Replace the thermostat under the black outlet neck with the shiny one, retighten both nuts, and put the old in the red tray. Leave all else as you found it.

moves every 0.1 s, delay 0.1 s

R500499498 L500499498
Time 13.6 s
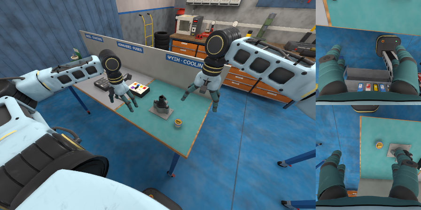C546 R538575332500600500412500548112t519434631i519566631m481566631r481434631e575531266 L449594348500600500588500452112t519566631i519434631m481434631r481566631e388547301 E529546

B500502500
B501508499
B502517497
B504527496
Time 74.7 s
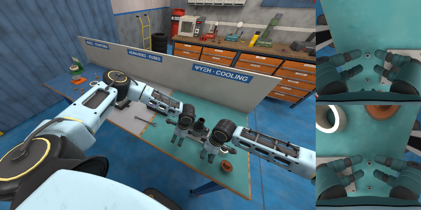C546 R557644304500600500451500413019t519482609i519518609m481518609r481483609e602562246 L524642322500600500548500587021t519518609i519481609m481482609r481519609e454555330 E529546

R498519499 L499523498t500499499i500502499m500502499r500498499
R499510498 Lt500501501i500500501m500499501r500500501
Lm500498502
Li500499501
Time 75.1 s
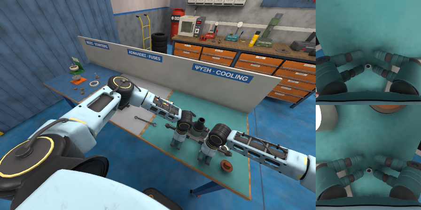C546 R556650304500600500451500413019t519482609i519518609m481518609r481482609e600566248 L524651322500600500549500587018t519517609i519483608m481483608r481516608e456561329 E529546

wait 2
R501499499500499500500t500505500i500495500m500495500r500505500 L498500499500498500500t500495500i500505500m500505500r500495500
R502500498500498500500 L497500499500496500500
Rt500505500i500495500m500495500r500505500 L497500499500496500500t500495500i500505500m500505500r500495500
Rt500505500i500495500m500495500r500505500 Lt500495500i500505500m500505500r500495500
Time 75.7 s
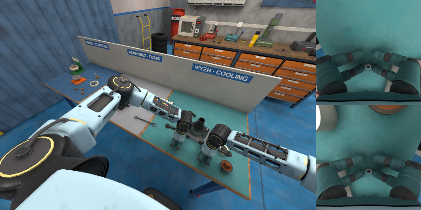C546 R557650304500600500452500412013t519486609i519515609m481515609r481485609e600566247 L524651322500600500547500588012t519514609i519485609m481486609r481514609e456561329 E529546

Rt500505500i500495500m500495500r500505500 Lt500495500i500505500m500505500r500495500
R499499499t500505500i500495500m500495500r500505500 Lt500495500i500505500m500500499r500501500
Rt500505500i500495500m500501500r500499500 Lt500495500i500505500m500499499r500501499
Rt500504500i500495500 Lt500496500i500505500r500501499
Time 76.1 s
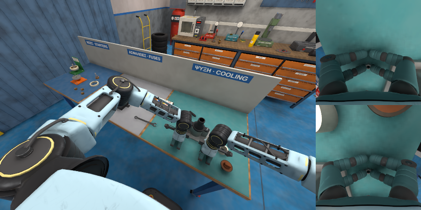C546 R557650303500600500453500412001t519492609i519509609m481510609r481490609e600566247 L523650322500600500545500589001t519508609i519491609m481488610r481512610e455561330 E529546

Rt500501499i500498499m500497499r500503499 Lt500500499i500501498m500504498r500496498
Ri500498498r500505499
Rm500496499 L500499499t500500498
Rt500501499 Li500501499r500497499
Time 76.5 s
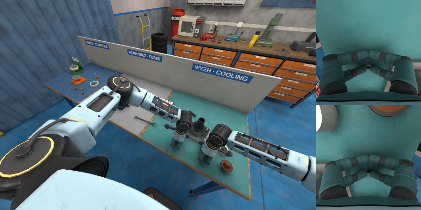C546 R557650303500600500453500412000t519494609i519507609m481510609r481490609e600566247 L523651322500600500545500589000t519507609i519493609m481489609r481512609e455561330 E529546

Lt500498498i500503498m500504498r500496498
hold
Lt500499500i500502499m500503499r500497499
Li500501500m500502500r500498500
R500497499 L499497499
R500491499 L499490499m500502499r500498499
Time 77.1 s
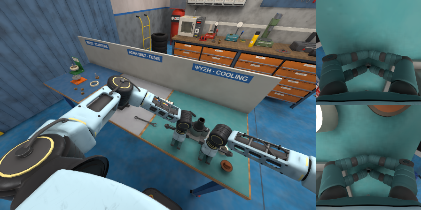C546 R557650304500600500453500412000t519493609i519507609m481510609r481490609e600566247 L523650322500600500545500589000t519506608i519493608m481490608r481510608e456561330 E529546

R500473499m500496498r500503498 L500472499
R500455499 L500454499500501500500
R500443500500501500500e508472497 L501443500500502500500e491471502
R501442503 L502443503e493472503
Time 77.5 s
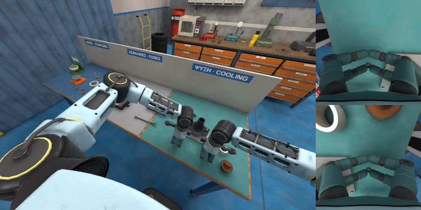C546 R557640303500600500453500412000t519493609i519507609m481510609r481490610e602563246 L523640322500600500546500589000t519506608i519493608m481490609r481510609e453557330 E529546

R505452513 L508453512500502500500i500501499e500477500
R510466524 L515466522
R515482536 L523481533
R519492545 L528492540500501500500
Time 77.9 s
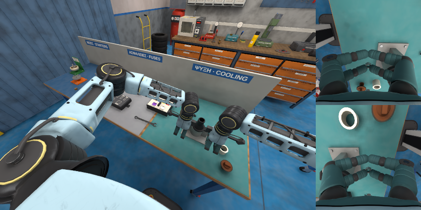C546 R559625309500600500452500412000t519493609i519507609m481509609r481490610e603555247 L527625327500600500547500588000t519506608i519493608m481490609r481510609e453549331 E529546

R521498550 L531499544500501500500
R521501549 L530501543
R514504534 L521504530
R507507517 L511507515
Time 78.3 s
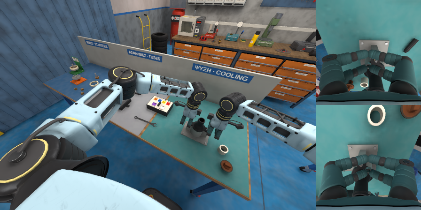C546 R566625325499600499452499412000t519493609i519507609m481509609r481490610e596556254 L537624341500600499548501588000t519506608i519493608m481490609r481510609e462551329 E529546

R502507504 L503508504
R500507499 L500507499
R499506498 L499506499
R500506499 L499506499
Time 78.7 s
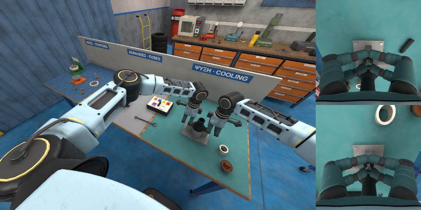C546 R567627328500600500452500412000t519493609i519507609m481509609r481490610e593557257 L539627344500600500548500588000t519506608i519493608m481490609r481510609e466553328 E529546

R500506499 L499506500
R500505499 L499505499
R499503499
hold
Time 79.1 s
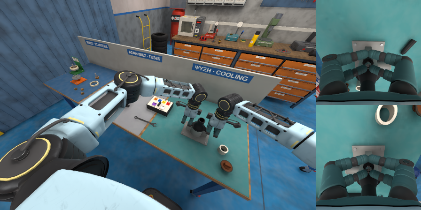C546 R567629328500600500452500412000t519493609i519507609m481510610r481491609e593558257 L538629344500600500548500588000t519506608i519493608m481490609r481510609e466554328 E529546

L500501499
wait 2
Ri500499499m500497498 Lt500500499
Rt500497500i500503500m500500499r500500499 L499500499t500503500i500497500m500499500r500501500
R500502499t500491500i500509500m500507499r500493499 L499501499t500510501i500491501m500493501r500507501e502497499
R500504499t500487500i500513500m500511500r500489500 L499503499t500513501i500487501m500489501r500511501
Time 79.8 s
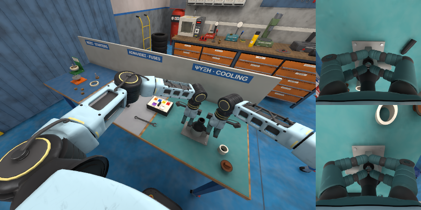C546 R567629328500600500452500412000t519492609i519508609m481510609r481490609e593559257 L539629344500600500548500588001t519508608i519492608m481490608r481510608e466555328 E529546

R500504498t500489500i500512500m500511500 L499504499t500511501r500511501
R501504499i500507500m500507500 L498504497t500506500i500493500r500506500
R507503507m500503500r500497500 L491503490
R512502515 L486502483
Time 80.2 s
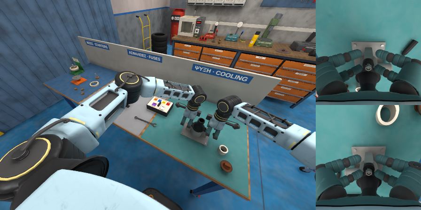C546 R568632328500600500452500412025t519479609i519520609m481521609r481480609e592560257 L538632343500600500548500588025t519521609i519480609m481480609r481521609e466555327 E529546

R504501519 L494501480
R491500513 L507501485
R482501492m500493497e501499500 L518502507r500492497
R482502469m500490496e520494485 L520504530r500489494
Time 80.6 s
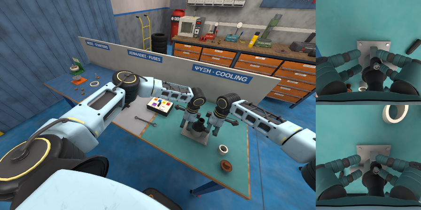C546 R568632333500600500453500412025t519479609i519521609m481527612r481479609e589561260 L538631339501600500548499588026t519521609i519479609m481479609r481529613e464555329 E529546

R495500459m500493497 L507501538r500492496
R509499469m500497499 L491499524501501500500r500498499
R518499501m500501500 L478500495r500501501e480493508
R518501530m500502501r500510495 L477501472m500510495
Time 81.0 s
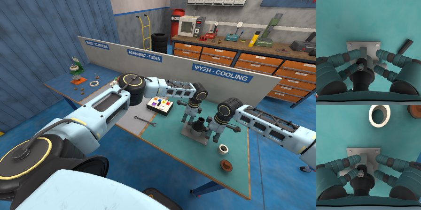C546 R567631323500600501452501412025t519479609i519521609m481519608r481471613e595558255 L539631348500600500549500587026t519521609i519479609m481472613r481519608e469556327 E529546

R504500540 L491501462m500508496
R489499527r500502499 L507500473m500502499
R479499495 L519500502r500498499
R481502469m500492496 L521503527r500492496
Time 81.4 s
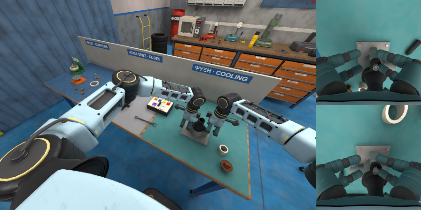C546 R568631333499600500453500412025t519479609i519521609m481527612r481480609e590560260 L538631340501600501548499588026t519521609i519479609m481480608r481528612e464554329 E529546

R495501459m500495497 L507501537r500493497
R509499470500501500500m500498499 L491499524m500499500r500497499
R519500502m500500501 L478500495m500506498r500499500e479493508
R518502530m500501501r500508496 L477501472m500509496r500501501
